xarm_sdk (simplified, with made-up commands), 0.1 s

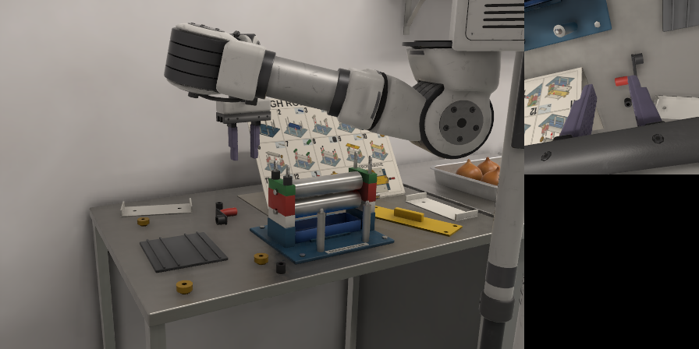R 641 -250 166, -1 0 -100, 71 71 -1, 38. Base. Camera 266 776 400, 30 -92 -25, -95 -31 0
arm.set_servo_cartesian([640.5, -249.5, 165.7, -179.7, -0.4, 134.9])
arm.set_gripper_position(290)
base.move(0.0, 0.0, 0.0)

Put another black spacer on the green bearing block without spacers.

arm.set_servo_cartesian([687.7, -289.7, 127.1, -179.9, 0.2, 134.9])
